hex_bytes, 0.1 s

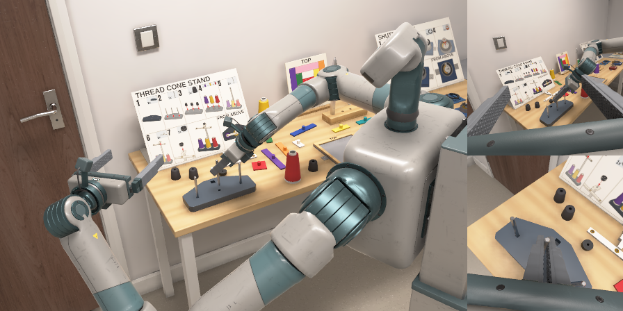R -117 917 1401, -59 75 31, 47 0 88, 6. L -279 625 1025, 32 9 94, 95 -3 -32, 128. Base. Camera 1019, -3 52 85, 100 6 0

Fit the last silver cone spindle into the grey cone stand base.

7CD802834800800800FFF800800800800800800000800800800
